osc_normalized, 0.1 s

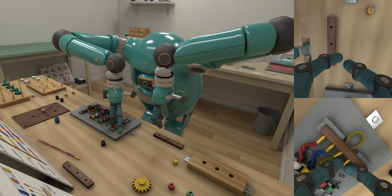R 411 40 32, 7 2 -100, 64 77 6, 46, tips 0 -8 144, 12 103 128, -12 9 143. L 381 243 93, -7 0 -100, 100 0 -7, 48, tips 0 9 145, 12 -9 146, -12 -103 128. Base. Camera 851 517 434, -73 -54 -42, -60 80 4

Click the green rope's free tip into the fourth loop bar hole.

[0.000, 0.000, 0.000, 0.000, 0.000, 0.000, 0.25, 0.000, 0.014, -0.007, 0.000, 0.000, 0.000, 0.000, 0.007, 0.010, 0.000, 0.000, 0.000, 0.000, 0.000, 0.000, 0.23, 0.000, 0.000, 0.000, 0.000, 0.000, 0.000, 0.000, 0.000, 0.000, 0.000, 0.000, 0.000]
